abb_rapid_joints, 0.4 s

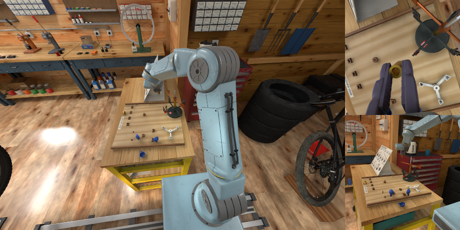R joints -8 29 22 94 -61 48 -123, 633 187 278, 53 -11 -84, -20 -98 0, 14. Torso joints 582. Base. Camera 19 175 709, 67 -8 -74, -11 -99 0
MoveAbsJ [-8.2,28.7,22.5,94.4,-61.0,48.2,-122.9], vmax, fine, tool0;
g_MoveTo 13.7;
Set_torso [582.4];
Set_base [0.0,0.0,0.0];

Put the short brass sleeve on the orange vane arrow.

MoveAbsJ [-8.3,28.7,22.4,94.4,-61.1,48.3,-122.9], vmax, fine, tool0;
g_MoveTo 0.0;
Set_base [0.0,-84.3,0.0];
